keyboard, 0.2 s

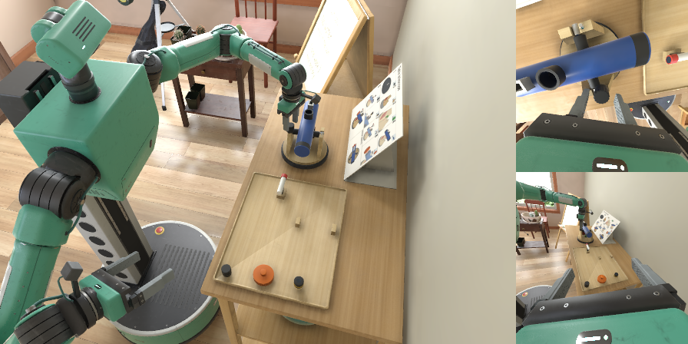R -246 694 357, 63 30 72, 77 -35 -53, 110. L 88 941 1060, 0 100 -1, -62 -1 -79, 48. Base. Camera 1100, -3 75 66, 100 4 0

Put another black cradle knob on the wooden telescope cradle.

L> a5 r39 s11 q3
